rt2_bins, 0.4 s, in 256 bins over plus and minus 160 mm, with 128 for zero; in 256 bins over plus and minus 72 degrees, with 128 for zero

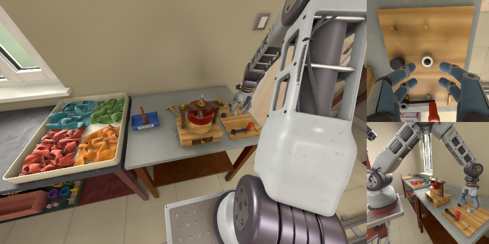R 804 -278 58, -1 0 -100, -1 -100 0, 48, tips 19 -32 147, 18 32 147, -18 32 147, -18 -32 147. Camera 304 174 583, 67 -14 -73, -21 -98 0

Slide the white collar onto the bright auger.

0 128 128 124 128 128 129 168 128 131 128 128 125 128 128 125 128 128 131 128
